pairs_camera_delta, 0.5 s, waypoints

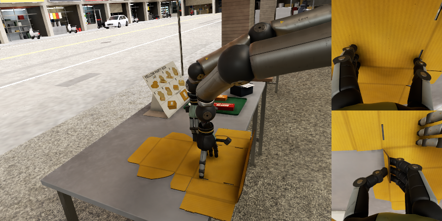R 166 100 1127, 17 92 35, -41 39 -82, 0, tips 0 -5 139, 23 10 145, 0 9 145, -23 9 144. L 170 218 977, 9 91 39, -41 39 -82, 126, tips 0 75 145, 23 -74 147, 0 -74 147, -23 -74 146. Base. Camera 614, -9 -92 -39

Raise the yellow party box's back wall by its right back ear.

R: position x=+28 y=-9 z=-14 rotation rx=+5.7 ry=-4.9 rz=+11.5 thumb thumb_x=+0 thumb_y=+19 thumb_z=-12 index index_x=+0 index_y=-14 index_z=-6 middle middle_x=+0 middle_y=-14 middle_z=-6 ring ring_x=+0 ring_y=-13 ring_z=-5 | L: position x=+3 y=+12 z=+4 rotation rx=-2.4 ry=-0.8 rz=+1.4 grip=-9 thumb thumb_x=+0 thumb_y=-4 thumb_z=+2 index index_x=+0 index_y=+5 index_z=+2 middle middle_x=+0 middle_y=+2 middle_z=+1 ring ring_x=+0 ring_y=+3 ring_z=+2 | base forward=+0 left=+0 turn_left=+0.0
